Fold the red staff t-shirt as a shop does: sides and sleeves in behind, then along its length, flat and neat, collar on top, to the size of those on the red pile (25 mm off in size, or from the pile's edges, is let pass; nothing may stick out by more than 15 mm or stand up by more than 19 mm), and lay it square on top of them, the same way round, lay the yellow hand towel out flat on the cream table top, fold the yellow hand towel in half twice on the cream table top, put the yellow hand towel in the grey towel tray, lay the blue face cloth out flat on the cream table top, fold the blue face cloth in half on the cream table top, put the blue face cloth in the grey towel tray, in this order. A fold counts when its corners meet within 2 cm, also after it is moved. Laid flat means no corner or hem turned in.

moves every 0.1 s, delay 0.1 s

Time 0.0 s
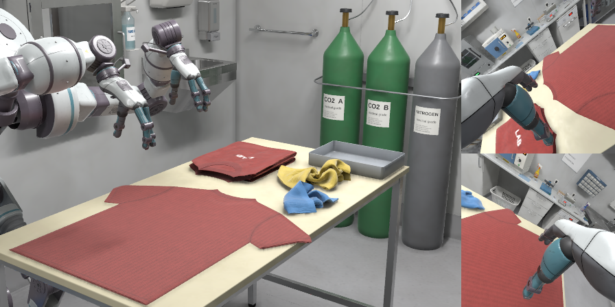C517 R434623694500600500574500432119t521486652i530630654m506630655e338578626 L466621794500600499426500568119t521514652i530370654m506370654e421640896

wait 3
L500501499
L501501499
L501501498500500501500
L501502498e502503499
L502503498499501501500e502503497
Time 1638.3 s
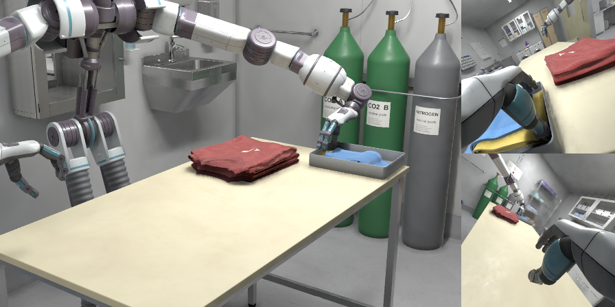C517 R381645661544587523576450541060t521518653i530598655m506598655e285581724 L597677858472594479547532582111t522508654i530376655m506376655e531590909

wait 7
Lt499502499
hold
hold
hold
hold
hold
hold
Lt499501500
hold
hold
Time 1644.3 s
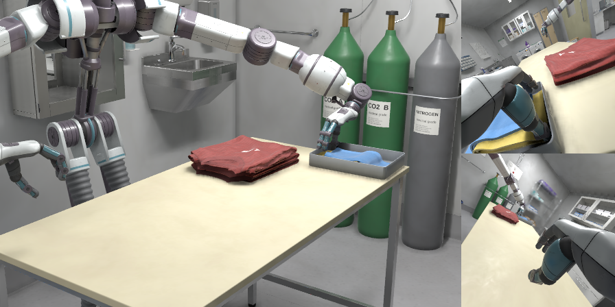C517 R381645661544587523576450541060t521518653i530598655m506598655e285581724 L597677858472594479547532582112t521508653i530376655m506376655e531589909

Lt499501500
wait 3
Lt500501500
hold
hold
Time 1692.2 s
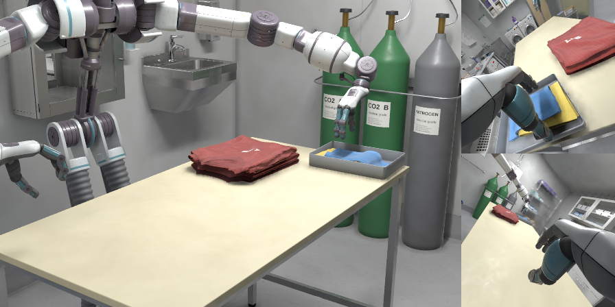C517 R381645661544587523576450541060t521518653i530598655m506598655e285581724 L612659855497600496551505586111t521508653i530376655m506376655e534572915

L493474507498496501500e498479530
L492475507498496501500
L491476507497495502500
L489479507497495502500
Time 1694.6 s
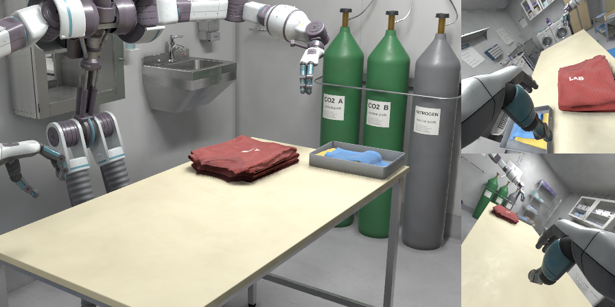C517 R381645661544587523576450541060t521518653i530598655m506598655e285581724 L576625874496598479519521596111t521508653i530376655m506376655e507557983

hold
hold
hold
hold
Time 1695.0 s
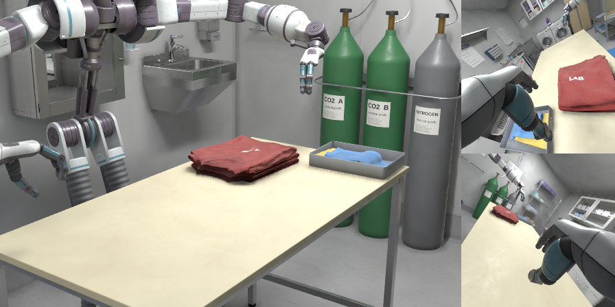C517 R381645661544587523576450541060t521518653i530598655m506598655e285581724 L576625874496598480519521596111t521508653i530376655m506376655e507557983

done
